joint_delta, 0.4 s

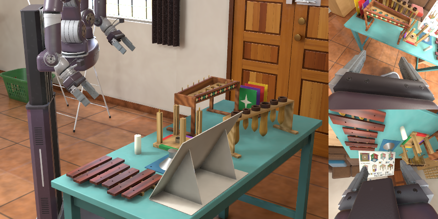R joints 101 7 59 106 84 44 13, 155 -478 294, 67 -18 -72, 26 97 0, 94. L joints 53 -5 51 139 104 50 -4, 286 220 349, 68 -35 -65, -43 -90 3, 94. Torso joints 861. Base. Camera 390 -2479 926, 3 95 -32, 100 -3 0

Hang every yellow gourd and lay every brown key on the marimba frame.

R493498501501506498501500 L491501500496507499504500 B574497501
